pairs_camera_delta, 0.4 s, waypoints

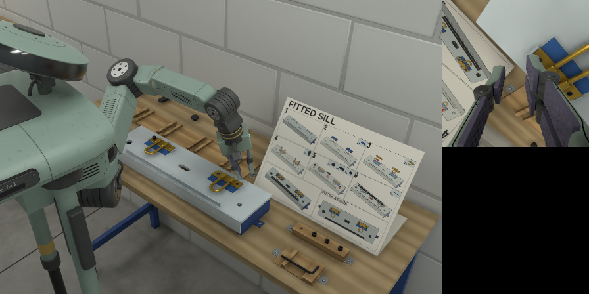R 67 63 1367, 26 69 68, -96 25 11, 25. Base. Camera 976, 1 -81 -59

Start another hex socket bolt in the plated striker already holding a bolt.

position x=+103 y=+53 z=-68 rotation rx=-9.2 ry=-22.4 rz=-10.5 | base forward=+0 left=+0 turn_left=+0.0
